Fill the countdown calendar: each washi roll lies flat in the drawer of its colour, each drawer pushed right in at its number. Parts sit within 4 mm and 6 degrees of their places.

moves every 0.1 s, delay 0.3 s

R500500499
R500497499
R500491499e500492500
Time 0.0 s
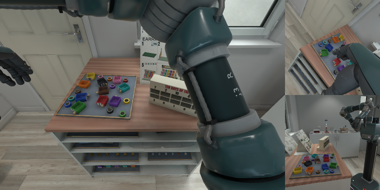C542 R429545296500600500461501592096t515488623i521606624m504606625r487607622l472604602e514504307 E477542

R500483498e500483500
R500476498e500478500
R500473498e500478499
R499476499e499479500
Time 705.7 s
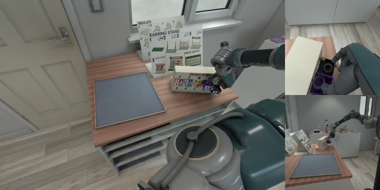C548 R604616378490591540596519480036t515512624i515582626m506544575r490540566l479539560e600527292 E450548

R500504504
R501509508
R502512508
R502512505
R503511503
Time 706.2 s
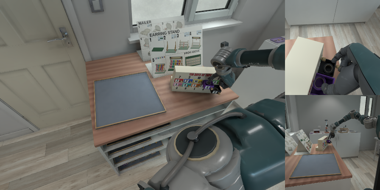C548 R604617379490591540596519480036t515512624i515582626m506544575r490540566l479539560e600527293 E450548

R502510502
R501507499
R498503497
R496500495
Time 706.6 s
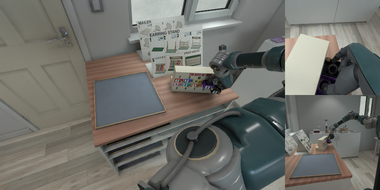C548 R606622382490591540596519480036t515512624i515582626m506544575r490540566l479539560e599530296 E450548

R496499495
hold
R498498498
R497492497
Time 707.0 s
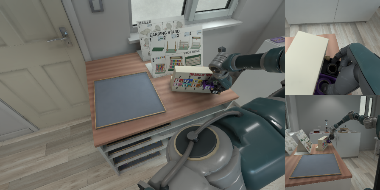C548 R605624380490591540596519480036t515512624i515582626m506544575r490540566l479539560e598530297 E450548

R494485495e503498493
R492481493500503501500
R492481493499508502500
R492482495498512503500
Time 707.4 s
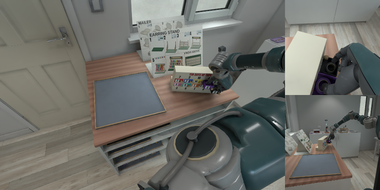C548 R604622379490591540596519480036t515512624i515582626m506544575r490540566l479539560e599529296 E450548

R491485496498514504500
R493489497499511503500
R495493498499507502500
R498496498
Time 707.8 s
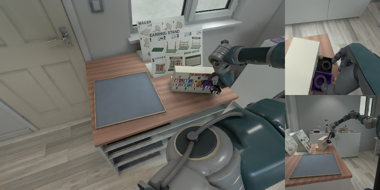C548 R602614377492591540592522468036t515512624i515582626m506544575r490540566l479539560e599528293 E450548

R499498499500501501500
R499499499
R499500499500500500500
hold
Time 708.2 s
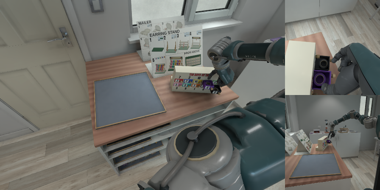C548 R600612376494592540588524459036t515512624i515582626m506544575r490540566l479539560e599528294 E450548

hold
R498498500500503501500t500494500i500505500
R498495500499506502500t500492500i500508500
R498492501498510503500t500493500
R498491500498514505500
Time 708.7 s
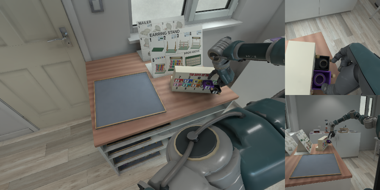C548 R600612376493592540588524459036t515512624i515582626m506544575r490540566l479539560e599527294 E450548

R497490501498517506500e499509508
R497489501499518506500e499511509
R497489502499518507500
R497490501499517507500
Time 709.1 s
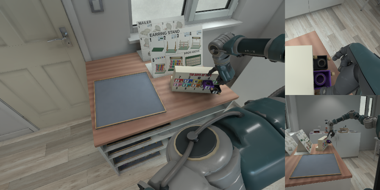C548 R600609377495592539578528444048t515504624i515590626m506544575r490540566l479539560e598528296 E450548

R496491502500517506500
R496492502500517506500
R496495503501517507500
R495500503501518507500
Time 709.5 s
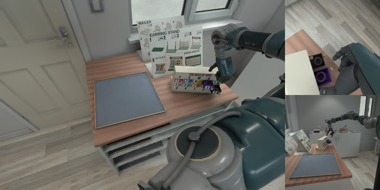C548 R599605378496592538559533426048t515504624i515590626m506544575r490540566l479539560e598531298 E450548

R495503503502518506500
R495505503502517506500
R496508502502517506500
R497509501503517506500
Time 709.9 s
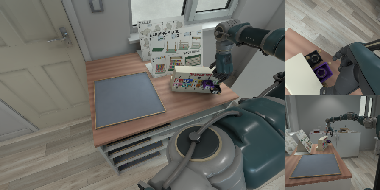C548 R597604379497591540534539414048t515504624i515590626m506544575r490540566l479539560e597533301 E450548

R497509500503517505500
R498508499503516505500e501507501
R498507499502512504500e501508501
R499504499502508502500
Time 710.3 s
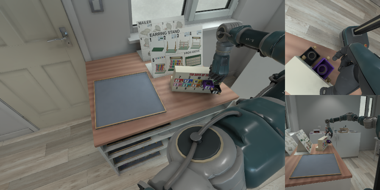C548 R596607381500590544508544411048t515504624i515590626m506544575r490540566l479539560e597535303 E450548

R498502500
hold
R499499499500500500500
hold
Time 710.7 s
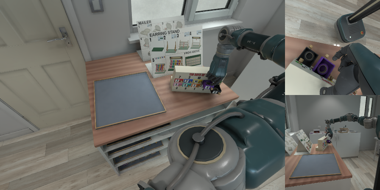C548 R596609381504588547492547412048t515504624i515590626m506544575r490540566l479539560e597537302 E450548

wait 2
R499504499501500500500
R499508498503499500500
R499511497506499499500
R499512497509500499500
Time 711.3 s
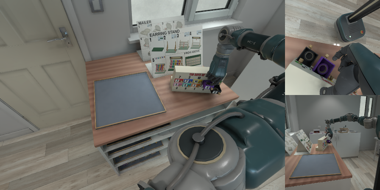C548 R596610381504588547492547412048t515504624i515590626m506544575r490540566l479539560e598537302 E450548

R499514496510500499500
R499515497509500500500
R499515499507500500500t501507501
R499513500506500500500t501511501
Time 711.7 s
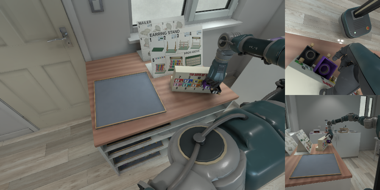C548 R596614381504583556493556417053t515499624i515590626m506544575r490540566l479539560e600536299 E450548

R499509501504500499500t502514501
R499504502503499499500t502516501
R499502503501499499500t502518501
R499501502500499499500t502518501
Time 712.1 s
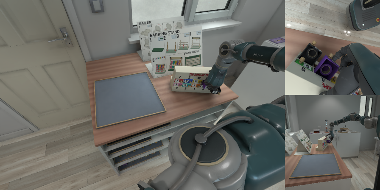C548 R597616381505574567493567426058t514494623i515590626m506544575r490540566l479539560e602536294 E450548

R499501502501500499500t502518501i500497500
R499501502502500499500t502518500i500495500
Rt502518500i500493500
Rt502517500i501491501
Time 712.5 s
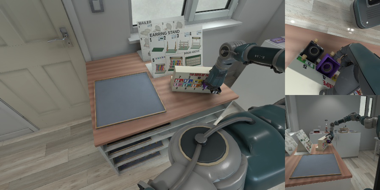C548 R596615382505571570495570429055t515499624i515594625m506544575r490540566l479539560e603535291 E450548

Rt502517500i501490501
Ri501489501
Rt502517500i501488501
R499503501501499500500t502518500i501488501
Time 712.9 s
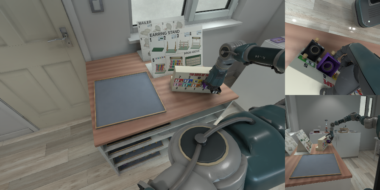C548 R596615382505570572495572431053t515502624i515595624m506544575r490540566l479539560e603535291 E450548

R499503501503500500500i501487501
R499504501503500499500
R499504501503500499500t502518500i500488501e502505498
R499504502504500500500t502519500i500488501
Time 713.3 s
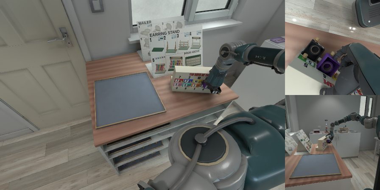C548 R596615382505569572495572431051t515502624i515593624m506544575r490540566l479539560e603535290 E450548

R499504502504500500500
R499504502503500499500i501490501
R499504502503500499500
R499503502504500500500
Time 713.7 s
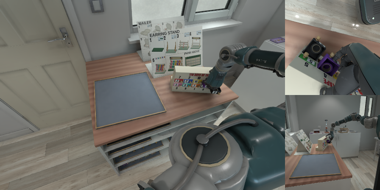C548 R596616383505565576496576436049t515503624i515589625m506544575r490540566l479539560e604536289 E450548

R499503502504500500500
R499503502t502518500i500492501
hold
Ri500493500
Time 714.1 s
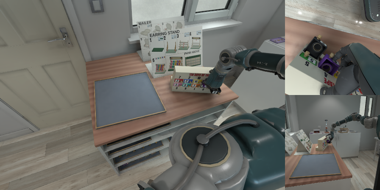C548 R597616383505560580496580440047t515504624i515588626m506544575r490540566l479539560e605535287 E450548

Rt503517500
hold
R499501500495500500500i501494500
R499498500490500501500
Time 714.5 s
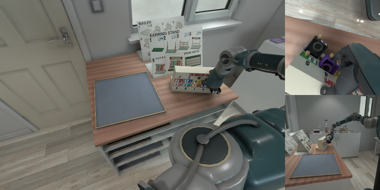C548 R597616384505559580496581441046t515505624i515588626m506544575r490540566l479539560e605535287 E450548

R499495500487500501500t502516500
R499492501487500501500i500498501
R499489501487500501500t502512500i499502500
R499489500488501501500t501505500i499497500
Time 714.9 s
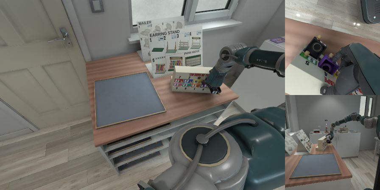C548 R597615383505565575496576435043t515507625i516585626m506544575r490540566l479539560e604535288 E450548

R499492499491501500500t500505499i500493499m500500499r500500499l500500499
R498495499495500500500t500501499m500500498r500500498l500500498
R499497499497500500500t499496500i500501500m500499500r500500501l501500500
R499498499497500500500m500500501r500500501
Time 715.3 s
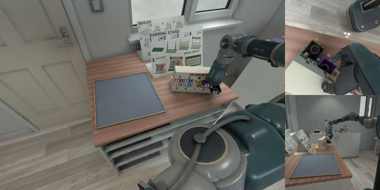C548 R596611383504577563494563423033t516515625i515582626m506544575r490540566l479539560e601535294 E450548

R499498499497500500500l500500501
R498498500497500500500t500498500i500502500
R498498500497500500500t500498500i500502500
R499498500498500500500
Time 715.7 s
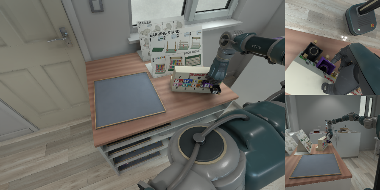C548 R596610383504581559495559420035t515513625i515581626m506543574r490540566l479539559e600535296 E450548

hold
hold
hold
R499504499501500500500
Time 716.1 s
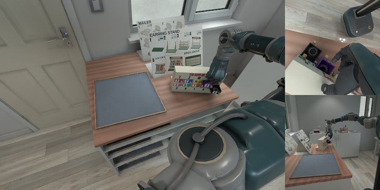C548 R596610383504583556494556418038t515511625i515583626m506544575r490540566l478539560e599535298 E450548

R499508499503500500500
R499511498507500499500
R499512497510500499500
R499514496510500499500e507505486
R499516497510500499500e506505488
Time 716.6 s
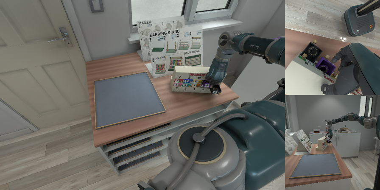C548 R596612383504581559495559419038t515510625i515583626m506544575r490540566l478539560e600535298 E450548

R499515498508500499500t501508500
R499513500506500500500t501512501
R499509501504500500500t502516500
R499505502503500500500t501519500
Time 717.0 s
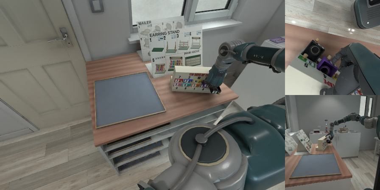C548 R596616383505570572495572430048t514500624i515583626m506544575r490540566l478539560e603536292 E450548

R499502503502500500500t502522500
R499501502501500499500t502523500
R499501502501500499500t503523499
R498502502502500500500t503524499i500497500
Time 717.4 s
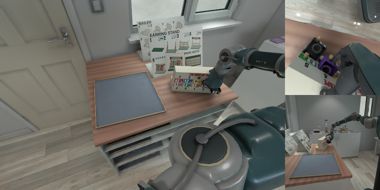C548 R597616383505563578496578437048t514501624i515584626m506544575r490540566l478539560e604535289 E450548

Rt503523499i501495500
R499503500500500500500t503523498i501493500
Rt503524498i501491500
R499503500t503525498i500490500
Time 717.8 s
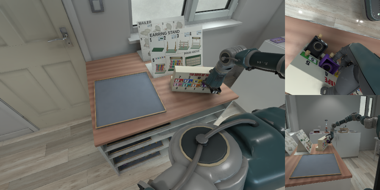C548 R597616384506560580496580440046t514505624i515588625m506544575r490540566l478539560e604535287 E450548

Rt503525498i500490500
Rt503526498i500490500
R499504500501500500500t503526497i500489500
R499505500502500500500t503527497i500488500
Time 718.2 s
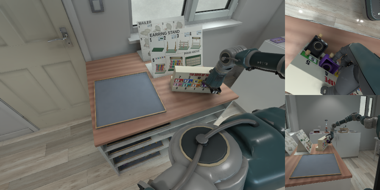C548 R597615384506560580496580441044t515506624i515587625m506544575r490540566l478539560e604535287 E450548

R499505501504500499500t504527497i501488500
R499505501504500499500t504528497i501488500
R498505501505500500500t504528496i501488500
R499505501505500500500t504528496i501487500
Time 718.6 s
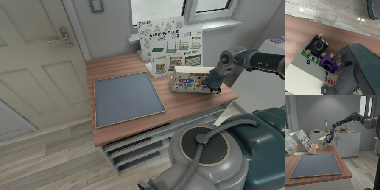C548 R597616384505557582496582443043t514507624i514586625m506544575r490540566l478539560e604535287 E450548

R499505501505500500500t503528496
R499506501505501499500t503528496
R499505500504501499500i501488499
R499505500502500500500
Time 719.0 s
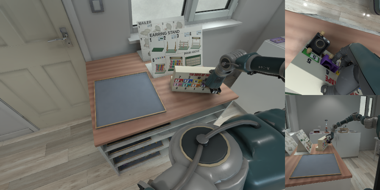C548 R597616385506551586497586449041t515509624i515585625m506544575r490540566l478539560e605534285 E450548

Rt503528496
Rt504529496
hold
R499504500501500500500
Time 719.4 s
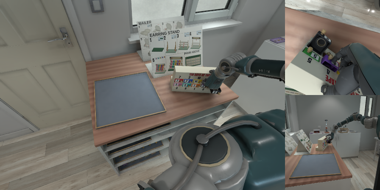C548 R597616386506546589497589454039t515509624i515582625m506544575r490540566l478539560e605534284 E450548

R499505500503500499500
R500505501505501499500i500491500
R500506501506501500500
R500506501506500500500t504528496
R499506501506500499500t505528495
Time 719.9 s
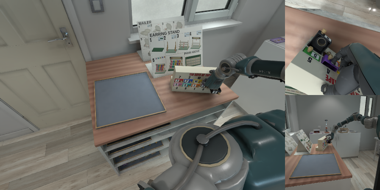C548 R597616386506544590498590456038t515510624i515582625m506544575r490540566l478539560e605534283 E450548

R499505501507500499500i501493499
R499505501507500500500t505527495
R500506501507500500500
R500506501507501500500i500494500
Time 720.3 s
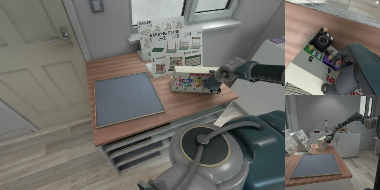C548 R597616387506535593498593465037t515511625i515581626m506544575r490540566l478539560e606535282 E450548

R500506500505501500500
R500505500t504525496i500497501
Rt504525496
Ri500498500
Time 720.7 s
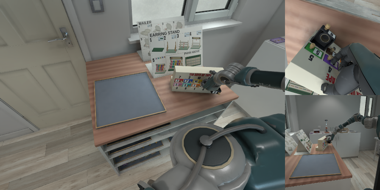C548 R597616388506525597499597475035t516512624i515580625m506544575r490540566l478539560e607538280 E450548

Ri500499500
Rt503524496i500501500
hold
Ri500502500
Rt503523496i500502500
Ri500503500
Ri500503500
Rt503522496i500504500
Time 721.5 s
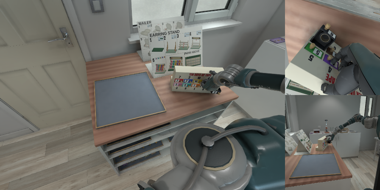C548 R597616388507524597498597476035t516512624i515580625m506544575r490540566l478539560e608539279 E450548

hold
Rt503521497i500504501
Ri499504501
R500504498498500500500t502520497
R500502497494500500500
R501495497490501500500t502520497i500499499
R500488498488501500500t502519498
R499486499488500501500t503516498
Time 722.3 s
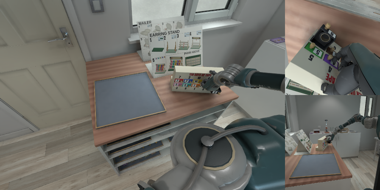C548 R596616387506525597498597475037t516512624i515585626m506544575r490540566l478539560e607539279 E450548

R499487498489500501500t502510498i500499500
R499487492492500501500t501504499
R498487486496499500500t500497500
R500487484497496499500t498486502
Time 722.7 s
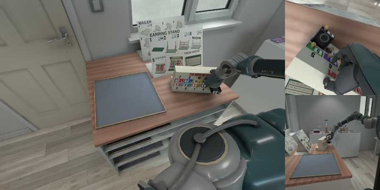C548 R597612386506540591498592460024t517525623i515584625m506544575r490540566l478539560e605531282 E450548

R503488487496493498500i500497500
R508491492493490497500t498489501i500499500
R511493495491487495500
R511496497490485495500
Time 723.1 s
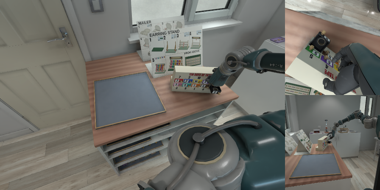C548 R597607381503547588500588453029t516520624i515583625m506544575r490540566l478539560e604528279 E450548

R510498497490484494500
R510500496491485493500
R511502496491485492500
R511504497491485492500
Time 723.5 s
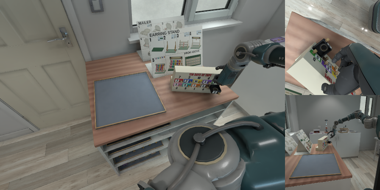C548 R601605379490558581515581444036t515512624i515582625m506544575r490540566l478539560e605528277 E450548

R509506498492485492500
R508508498493486491500
R508508497493486490500
R507509497493485490500
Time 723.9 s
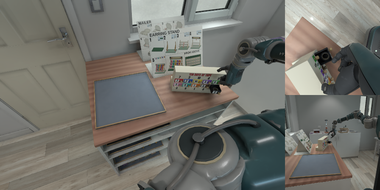C548 R606607377480569569536571439036t515512624i515582625m506544575r490540566l478539560e604528280 E450548

R506510498493485489500e497503512
R506511498494486489500
R505511498495486489500
R505511498497486488500
